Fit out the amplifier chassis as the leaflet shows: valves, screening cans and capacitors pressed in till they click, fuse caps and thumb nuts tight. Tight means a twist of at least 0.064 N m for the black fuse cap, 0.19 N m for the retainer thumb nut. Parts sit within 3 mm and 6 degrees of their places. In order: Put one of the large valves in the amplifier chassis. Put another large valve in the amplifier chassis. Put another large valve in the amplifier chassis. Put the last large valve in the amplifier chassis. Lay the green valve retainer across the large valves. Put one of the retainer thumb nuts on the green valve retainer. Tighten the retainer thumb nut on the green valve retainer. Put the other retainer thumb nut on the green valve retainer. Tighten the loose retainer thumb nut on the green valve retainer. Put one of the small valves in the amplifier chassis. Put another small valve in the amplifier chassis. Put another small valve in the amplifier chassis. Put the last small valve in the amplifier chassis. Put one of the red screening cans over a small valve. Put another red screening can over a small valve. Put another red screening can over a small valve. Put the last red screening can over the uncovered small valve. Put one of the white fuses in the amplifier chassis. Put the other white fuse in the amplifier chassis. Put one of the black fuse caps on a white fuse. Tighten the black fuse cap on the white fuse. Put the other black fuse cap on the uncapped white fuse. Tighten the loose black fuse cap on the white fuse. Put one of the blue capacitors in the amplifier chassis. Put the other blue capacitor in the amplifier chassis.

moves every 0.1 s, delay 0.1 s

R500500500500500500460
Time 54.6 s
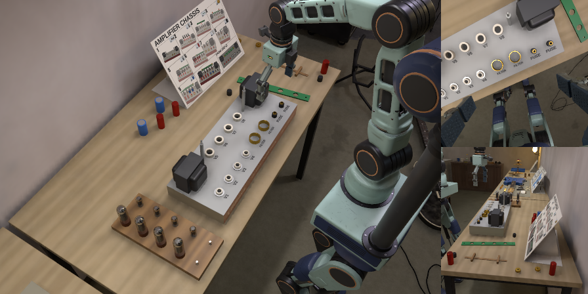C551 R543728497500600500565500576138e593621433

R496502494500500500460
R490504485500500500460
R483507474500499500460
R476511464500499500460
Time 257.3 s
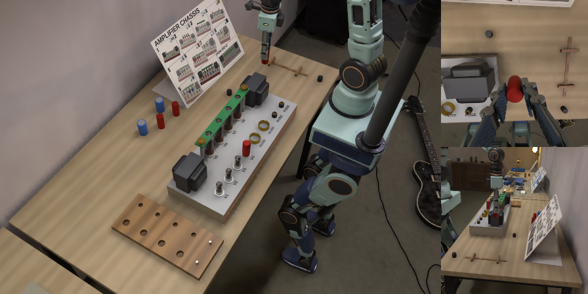C551 R542748566500600500529500596026e590622515

R468484460499494500500
R470486457499494500500
R473487455499494501500
R477489453500494501500
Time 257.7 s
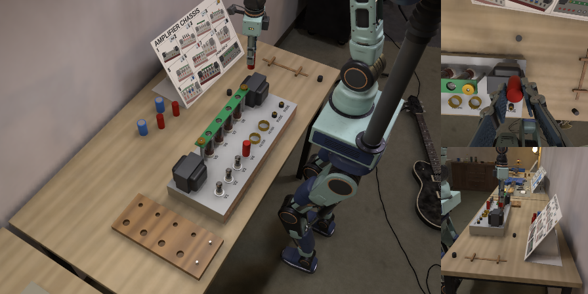C551 R525739546500600500519500598026e590621509

R479491451500494500500
R482495449499494500500
R485499449499495500500
R488501448499495500500
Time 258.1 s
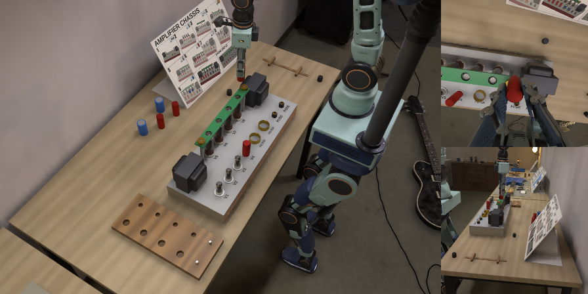C551 R516735524500600501510499599026e590620504

R491503447499494500500
R494505446499494500500
R496506446499495501500
R498508447499495501500
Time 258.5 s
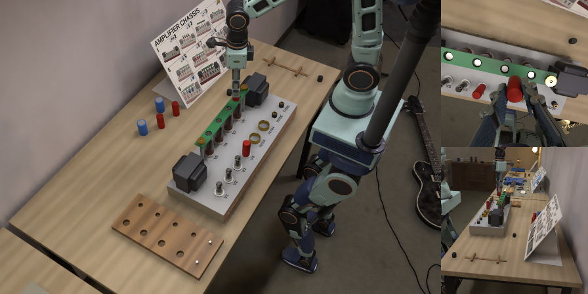C551 R512736501500600501502499600026e588620500

R501512448500495500500
R502517449500495500500
R503521450499496500500
R504521456499496500500
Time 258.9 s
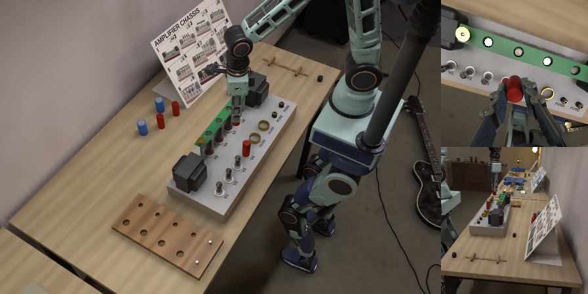C551 R512742477500600501494499600026e582622497

R505520463499497500500
R504517472499498500500
R502513480499498501500
R501508489
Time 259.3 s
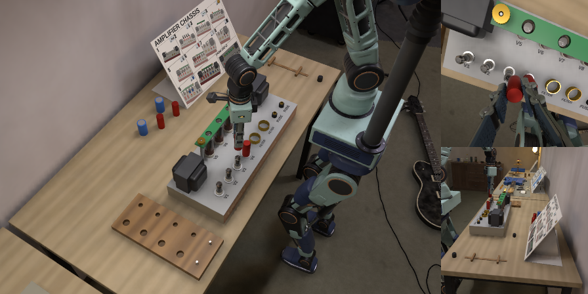C551 R514751460500600500490500599026e574625493

R501503496500500500500
hold
hold
R499505501
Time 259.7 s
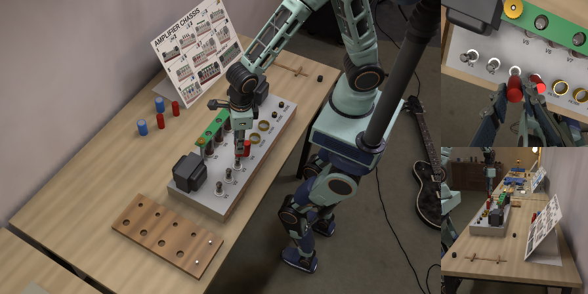C551 R514753457500600500489500599026e573625492

R498510502
R499513502
R500514501
R500517500
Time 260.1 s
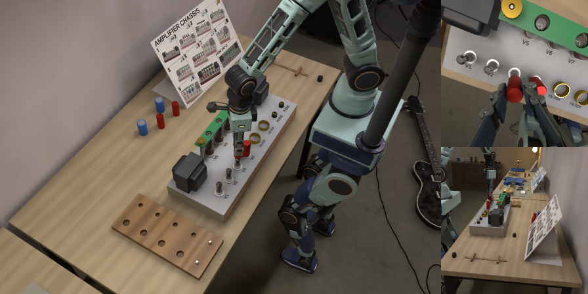C551 R514756457500600500489500599026e570627491

R499519500
R500519500
R500517500
R500514500
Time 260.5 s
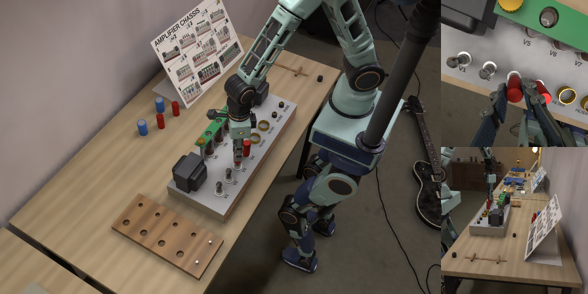C551 R514764457500600500489500599026e565630490

R500510500
R500507500
R500506500
R500507501
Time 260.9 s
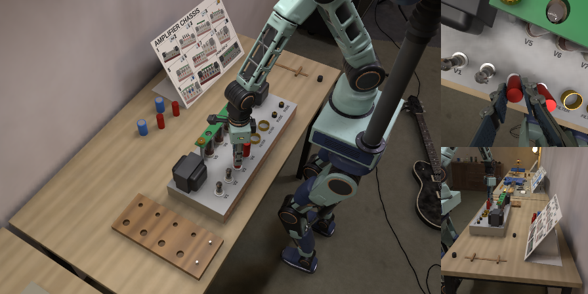C551 R514769457500600500489500599026e561632489

R500507500
R500505501
R499505500
hold
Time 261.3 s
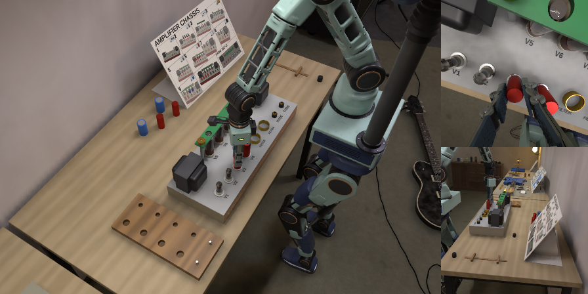C551 R514771457500600499489501599026e560632489

hold
R499502501
R499500501
R500499500
hold
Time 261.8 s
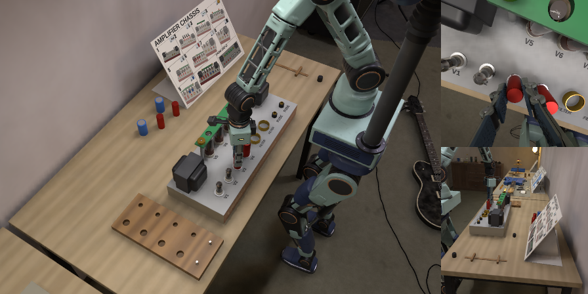C551 R514771457500600500489500599026e561632489

hold
R499499501500500500516
hold
R500499500
hold
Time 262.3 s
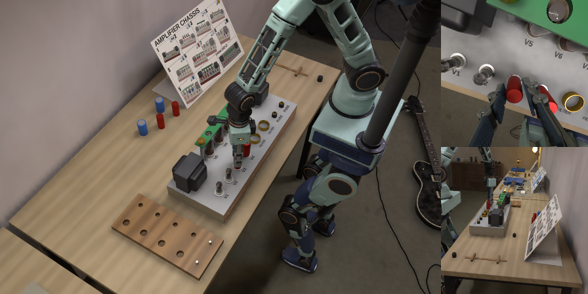C551 R514771458500600500489500599038e561632489

R501494499
R500483500
R498471503500499500500
R495460507500497500500
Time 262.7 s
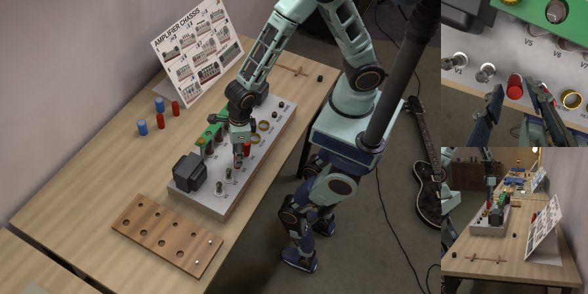C551 R514767457500600500489500599042e563631490

R488458514500495500500
R479462523500492499500
R471473530500489499500
R467486536500487499500
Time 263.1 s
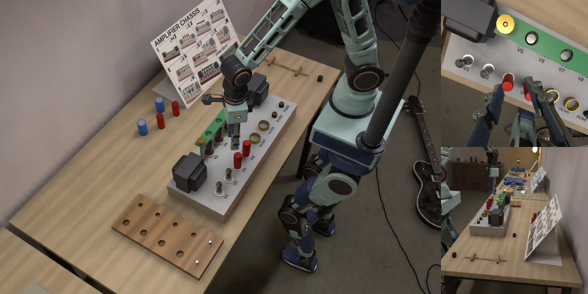C551 R508750464499600500481500598042e572626495

R465495539500486500500
R464499539500486500500
R464501539501486500500
R465504539501487500500
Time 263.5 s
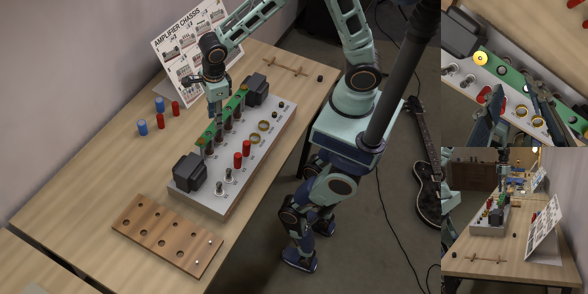C551 R493745480500600499461501592042e565629502

R467513537500488501500
R470525534500488501500
R472533530500489501500
R473536528501490501500
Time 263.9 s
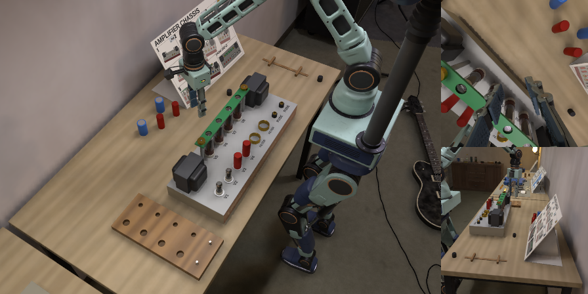C551 R479751497501600499444501583042e554638510

R475534531501492501500
R476528535500495501500
R476523541500498501500
R477518544500499501500
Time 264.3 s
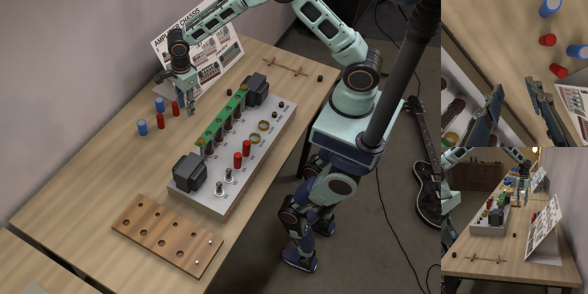C551 R467766511501600500434501575042e543651518

R479516541
R482514535
R486513527
R491511518
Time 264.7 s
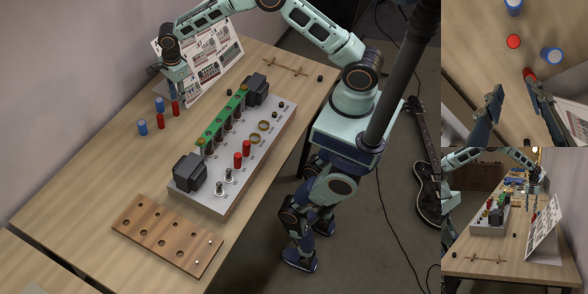C551 R458773529501600499433501575042e536663525

R495507510
hold
R499500501
R500500500
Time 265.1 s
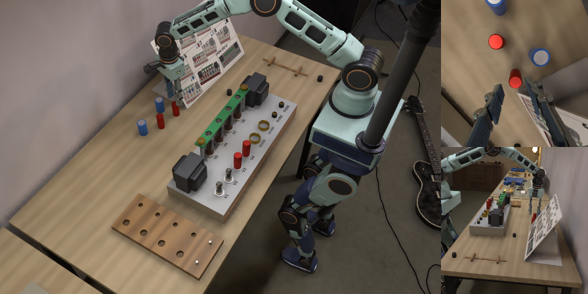C551 R456777534500600499434501575042e535668527

hold
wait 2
R500500499
hold
hold
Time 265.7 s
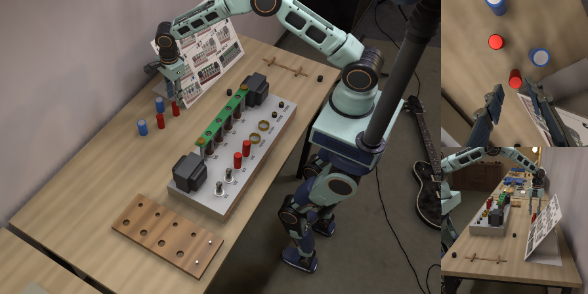C551 R456777534500600500434500575042e535667527

hold
R498508501500500500508
R497517501
R498524501
R499523500
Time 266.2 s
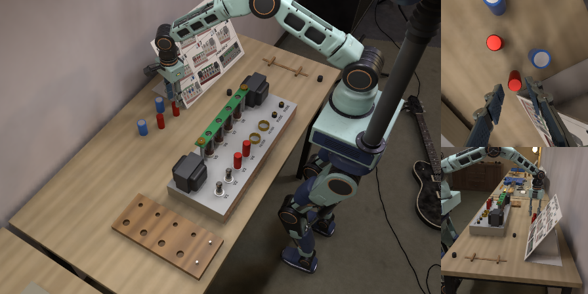C551 R455780534500600500434500575042e533670527

R500518499
R500513499
R500507500
hold
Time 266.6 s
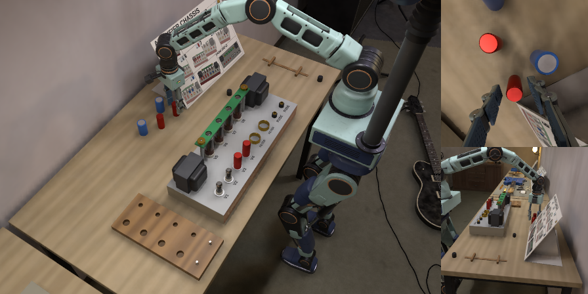C551 R455788534500600500434500575050e531675528

hold
hold
hold
R500500500500500500468
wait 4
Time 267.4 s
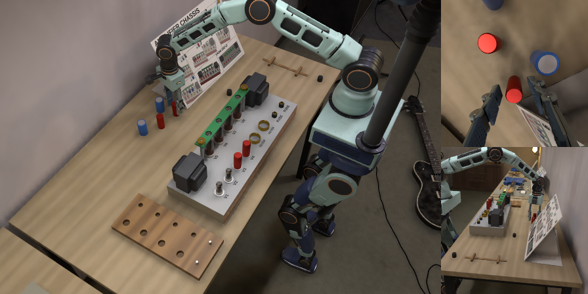C551 R455789534500600500434500575050e531675528

hold
hold
hold
hold
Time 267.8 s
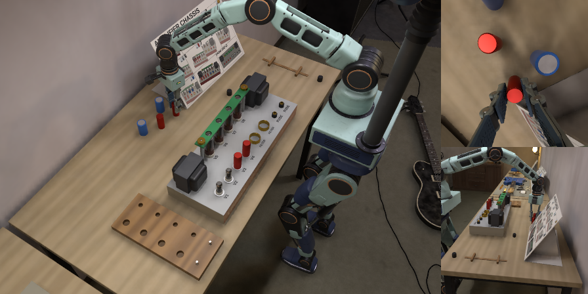C551 R455789534500600500434500575027e531675528

hold
R501494498
R503485494
R508479484
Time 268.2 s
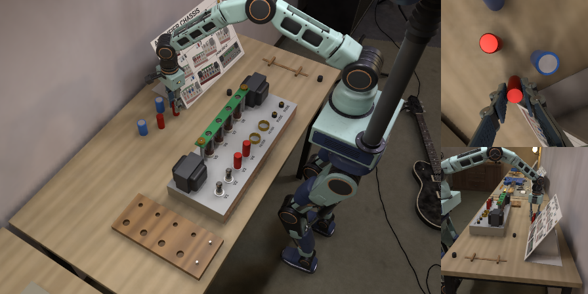C551 R455787533500600500434500575026e531674528

R515479471
R520481462
R522483457
R522482458500501499500
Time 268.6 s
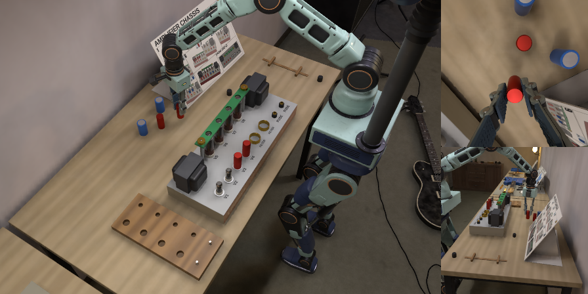C551 R462778520499600500434499575026e536662523

R523477462500502499500
R523470467500504499500
R523464474499506499500
R522460478499507499500
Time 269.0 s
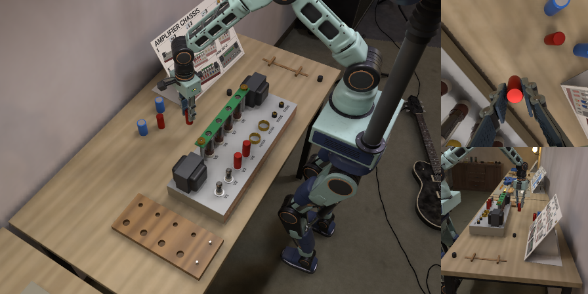C551 R471769505499600501436499577026e544648514

R521458479500507499500
R520457478500507499500
R519458477499507499500
R521464474499508499500
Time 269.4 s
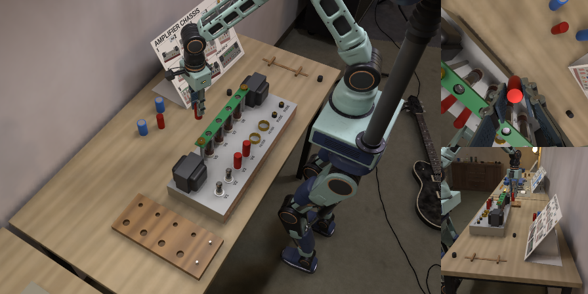C551 R481748494499600500446499584026e556636508

R524473468500510499500
R526484462500512499500
R526494459500513499500
R524501457500513499500
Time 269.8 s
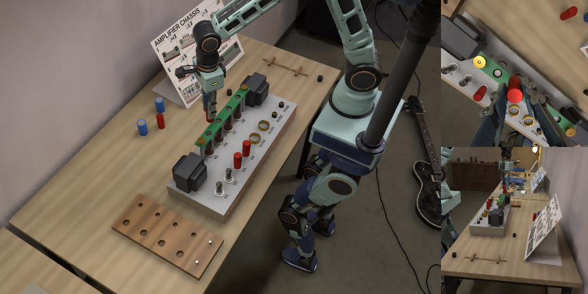C551 R492738479499600500460500592026e567628501

R522505455500512499500
R520511455500512500500
R517519457500511500500
R513523461499510500500
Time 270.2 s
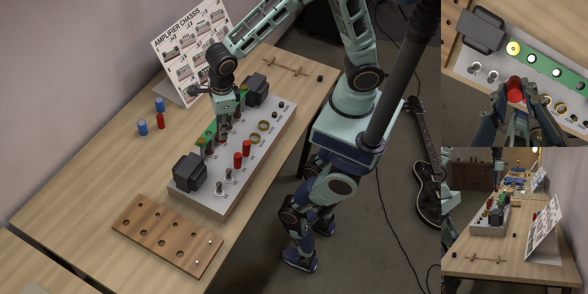C551 R502741459500600501478499598026e570626494

R509524467499508500500
R506519476499506500500
R504514484499504500500
R502509491
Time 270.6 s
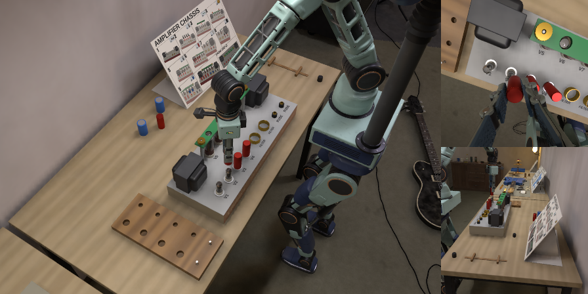C551 R506751446501600500489500599026e565629487

R501504497500501501500
hold
hold
hold
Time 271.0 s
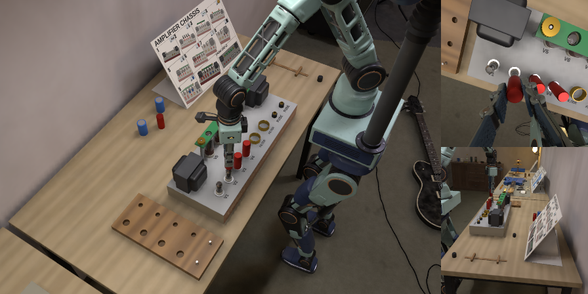C551 R506753444500600500491500600026e564630486

R500504500
R500509500
R500513500
R500514500
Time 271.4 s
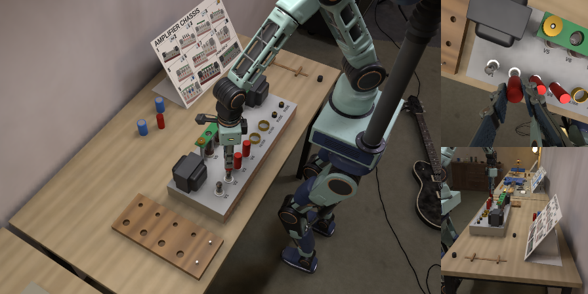C551 R506755444500600500491500600026e563631486

R499516500
R499518500
R500520500
R500519500
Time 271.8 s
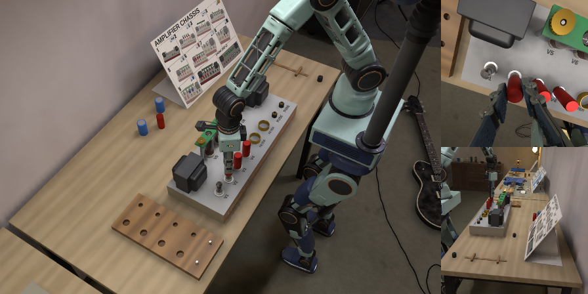C551 R506763444500600500491500600026e559633484

R500514500
R500509500
R501507501
R500507500
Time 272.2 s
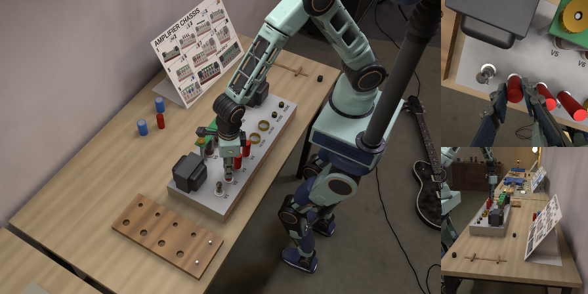C551 R506769444500600500490500600026e556636483

R499507500
R500507500
hold
R499504500
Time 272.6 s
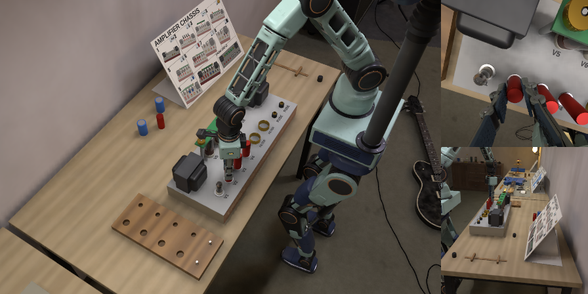C551 R506771444500600500490500600026e555637482

hold
hold
R499501500
R499499500
R499498500
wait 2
R499498500500500500515
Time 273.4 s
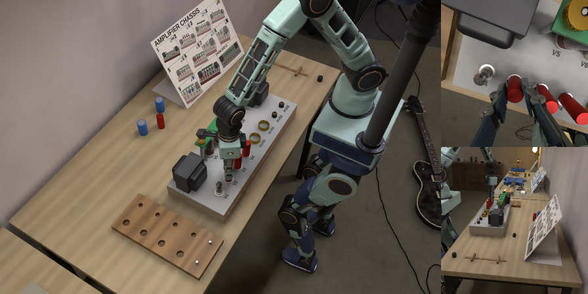C551 R506771444500600500490500600026e555637482

hold
hold
R501500500
hold
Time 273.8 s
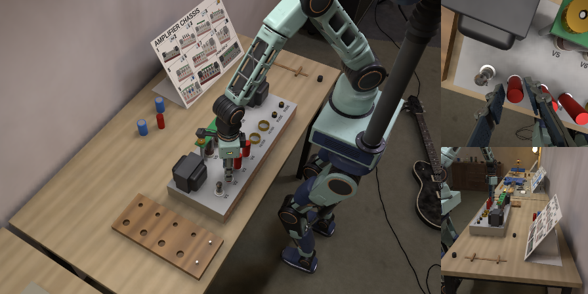C551 R506770444500600500490500600042e555637483

hold
R501494500
R501483500
R498470503
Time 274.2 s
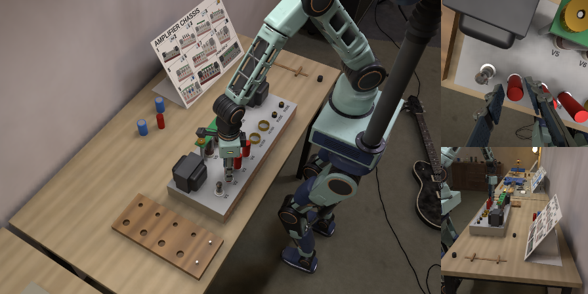C551 R506768444500600500490500600042e556636483

R494460507500501500500
R488458514500503499500
R480460523500504499500
R473469530500505499500
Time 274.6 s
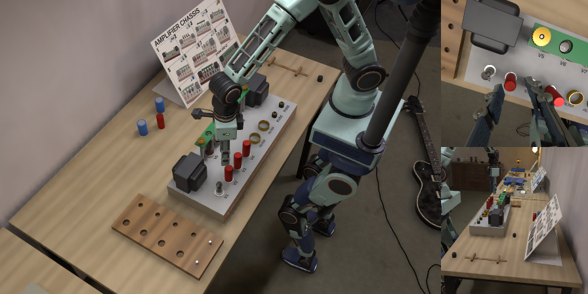C551 R502751449500600500493500600042e563631487

R469478535500506500500
R467488538500506500500
R465495540500506500500
R464503540501507500500
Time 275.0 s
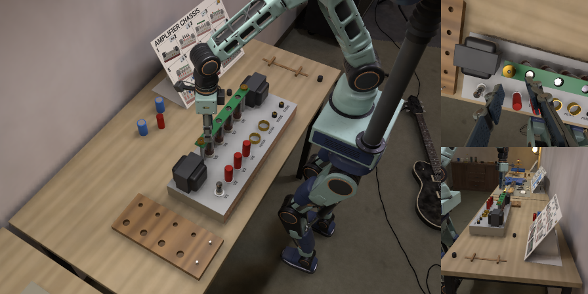C551 R488742465500600499502501600042e562631493

R465508540501507500500e477517515
R467515538500506500500
R468522537500506501500
R469526534500506501500
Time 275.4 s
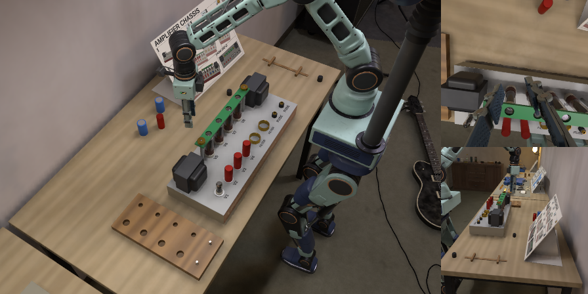C551 R473747482501600500512500599042e552638499

R469527534500506501500
R469527534501506501500
R470528535501506501500
R470528534500505501500
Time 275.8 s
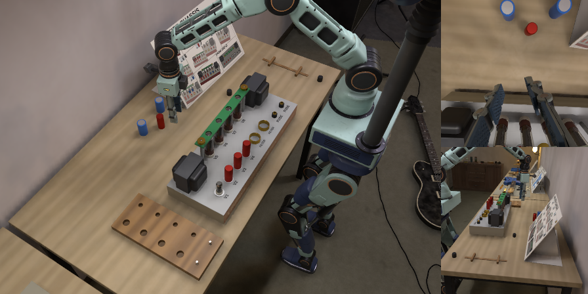C551 R460759497501600500521500598042e540650504

R469527535500505501500
R471526532500505501500
R476525526500505501500
R482520519501504501500
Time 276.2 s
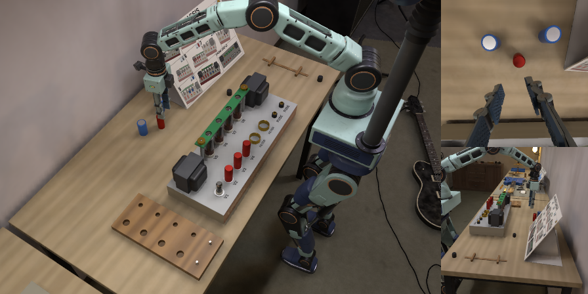C551 R447771512501600499529500596042e530667510

R487515513
R493509507
hold
R499500500500501501500
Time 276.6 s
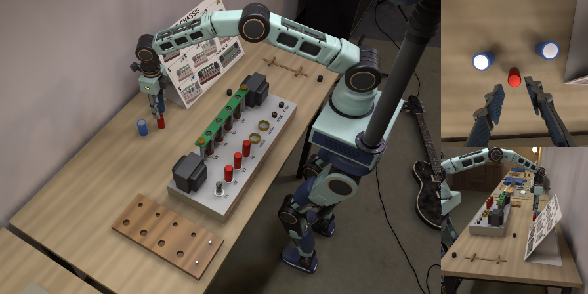C551 R443777517501600500532500595042e525678512

hold
hold
R498507501500500500508
R497515502
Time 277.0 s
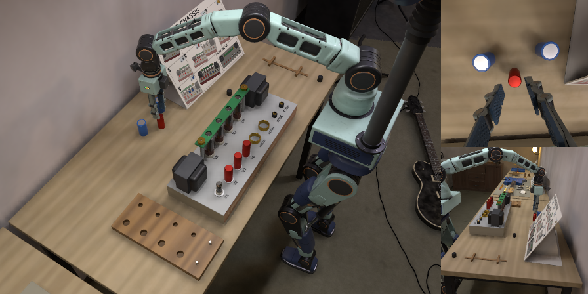C551 R442777517500600500532500595042e526678512

R498522501
R499523500
R499519500
R499513500
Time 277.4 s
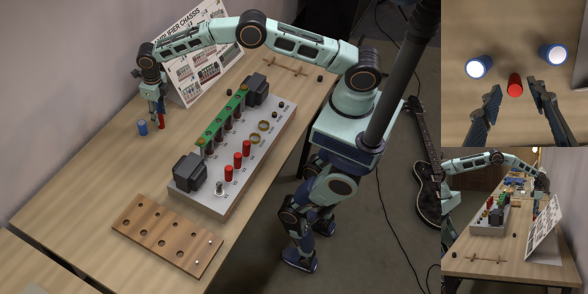C551 R442786518501600500533500595050e524684512

R500506500
hold
R501500500
hold
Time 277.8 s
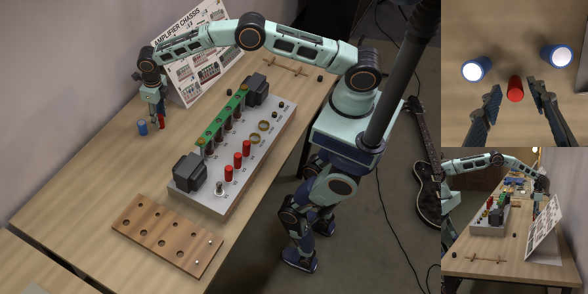C551 R442789518501600500532500595050e523686512

hold
R499500500500500500469
hold
R500500500
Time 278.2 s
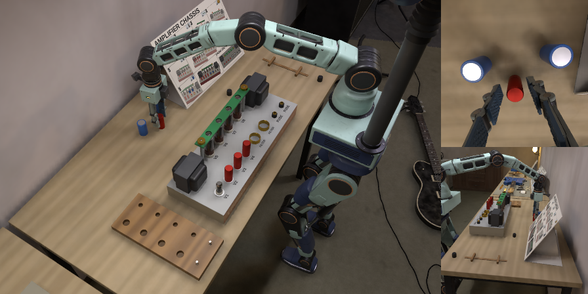C551 R442789518501600500532500595043e523685512

hold
hold
hold
R500498499
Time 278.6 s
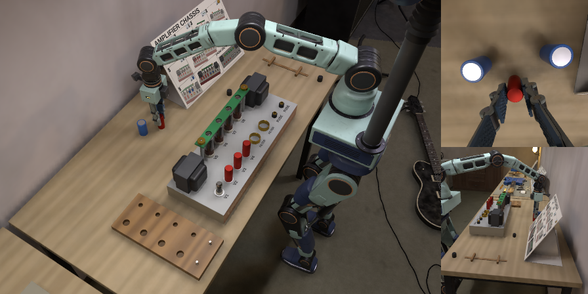C551 R442789518501600500532500595026e523686512

R500490497500499500500
R501480492
R502473479500498500500
R503471467500497500500
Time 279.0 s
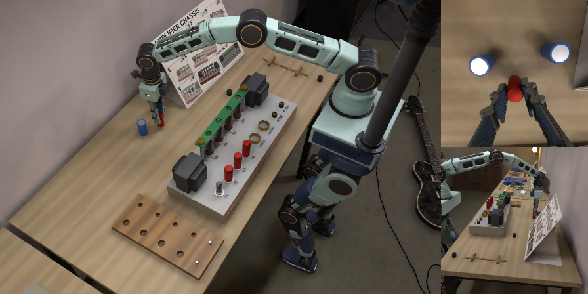C551 R442783515500600500531500595026e524682511

R504472460500496500500
R506473458500495499500
R508474458500495499500
R510474459500496500500
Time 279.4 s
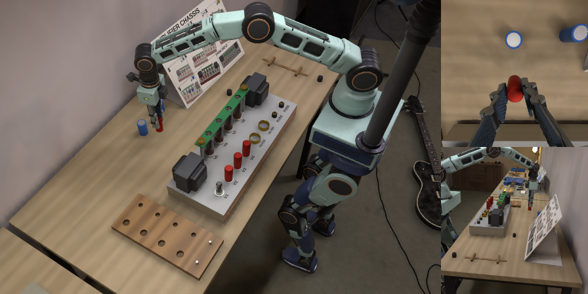C551 R443772500500600500526500597026e527672504

R513473459500495500500
R514472459500495499500
R516473461500495499500
R518473461499495499500
